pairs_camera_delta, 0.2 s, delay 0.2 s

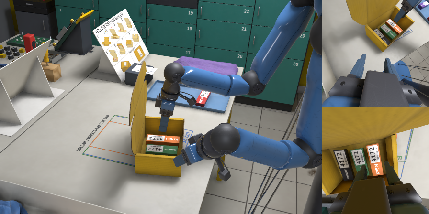R 10 67 1421, -17 84 52, 9 -51 86, 53. L 77 156 1118, -38 34 86, 84 -26 48, 55. Base. Camera 877, 2 -86 -51

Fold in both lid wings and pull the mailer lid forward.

R: position x=+34 y=-54 z=+34 rotation rx=-2.1 ry=-11.1 rz=+0.9 | L: position x=+0 y=+0 z=+0 | base forward=+0 left=+0 turn_left=+0.0
